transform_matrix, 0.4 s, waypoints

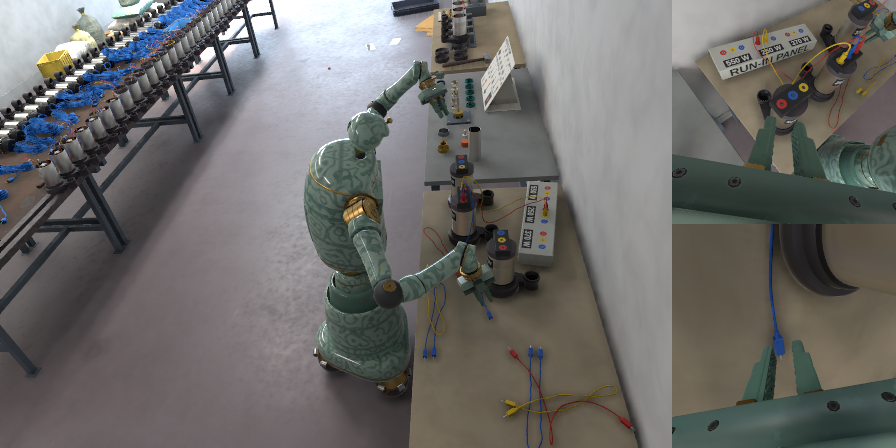R 479 -413 61, 31 -11 -94, 93 23 28, 20. L 450 338 388, 37 -59 -72, -84 -54 0, 19. Base. Camera 232 -1660 1428, -13 78 -61, 99 3 -17
right matrix: -0.187 0.932 0.312 0.479 0.967 0.230 -0.107 -0.413 -0.172 0.282 -0.944 0.061; gripper: 0.020
left matrix: 0.389 -0.843 0.372 0.450 -0.603 -0.538 -0.589 0.338 0.697 0.005 -0.717 0.388; gripper: 0.019
base: 0.000 0.000 0.000

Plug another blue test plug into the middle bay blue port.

right matrix: -0.180 0.924 0.338 0.478 0.938 0.265 -0.224 -0.416 -0.296 0.277 -0.914 0.055; gripper: 0.022
